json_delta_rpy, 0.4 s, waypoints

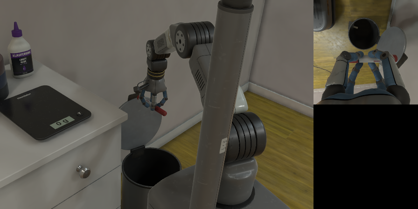R 514 -97 672, 10 -2 -99, 86 -50 10, 20, tips 0 -16 123, 17 0 123, 0 18 123, -19 0 122. Camera -458 552 1408, 70 -48 -53, -54 -84 5

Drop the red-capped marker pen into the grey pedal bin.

{"arm": {"position": {"x": 10.4, "y": -27.9, "z": -146.8}, "rotation": {"roll": -1.6, "pitch": -6.9, "yaw": -0.1}, "grip": 0.04, "thumb": {"thumb_x": 0.0, "thumb_y": 11.1, "thumb_z": -5.2}, "index": {"index_x": -15.4, "index_y": 0.0, "index_z": -7.8}, "middle": {"middle_x": 0.0, "middle_y": -16.5, "middle_z": -8.7}, "ring": {"ring_x": 13.7, "ring_y": 0.0, "ring_z": -6.9}}}
